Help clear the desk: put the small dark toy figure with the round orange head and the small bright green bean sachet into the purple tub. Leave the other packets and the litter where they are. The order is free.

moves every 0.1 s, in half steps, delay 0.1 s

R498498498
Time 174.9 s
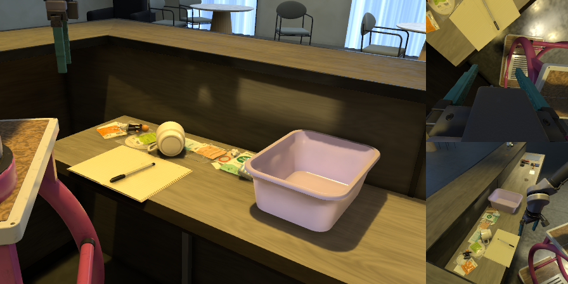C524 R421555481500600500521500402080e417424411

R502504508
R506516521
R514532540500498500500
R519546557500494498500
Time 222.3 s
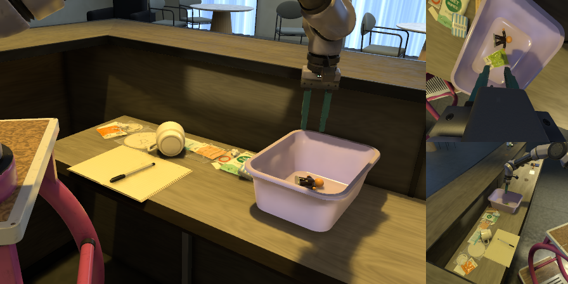C524 R566586474501600509598500481030e502474412

done
